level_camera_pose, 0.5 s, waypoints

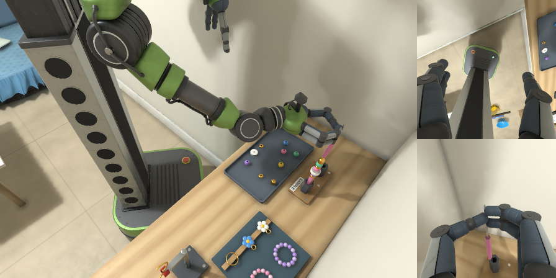R 312 478 418, 92 -1 -40, -40 0 -92, 0, tips 0 -6 128, 12 5 130, -12 5 130. L 20 414 765, 2 100 -1, 30 -2 -95, 126, tips 0 75 145, 12 -74 147, -12 -74 147. Base. Camera 669, -2 77 64, 100 3 0
R578619354592499460460500408000t500500500i500500500m500500500 L505604441502600499530498405126t500500500i500500500m500500500 B500500500

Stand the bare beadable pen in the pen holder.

R578620353588499453453500412000t500504498i500496498m500497499
